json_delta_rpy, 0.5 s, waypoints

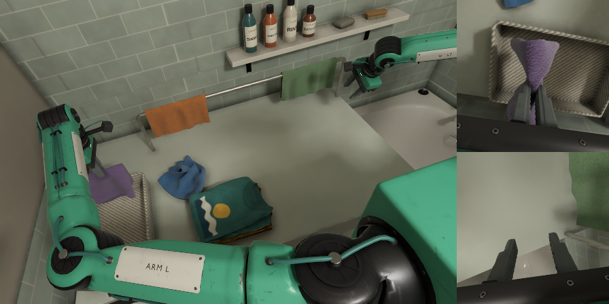R 688 -237 185, 43 9 -90, 90 -5 43, 44. L 610 677 233, -1 -1 -100, -100 1 1, 8. Base. Camera 4 368 820, 66 -10 -74, -29 -95 -13

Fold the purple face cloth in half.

{"right": {"position": {"x": -0.1, "y": -0.1, "z": 0.0}, "rotation": {"roll": 0.1, "pitch": 0.0, "yaw": 0.0}}, "left": {"position": {"x": 0.7, "y": -1.9, "z": 0.4}, "rotation": {"roll": 0.0, "pitch": 0.0, "yaw": 0.2}, "grip": 0.04}, "base": {"forward": 0.1, "left": -0.1, "turn_left": 0.0}}
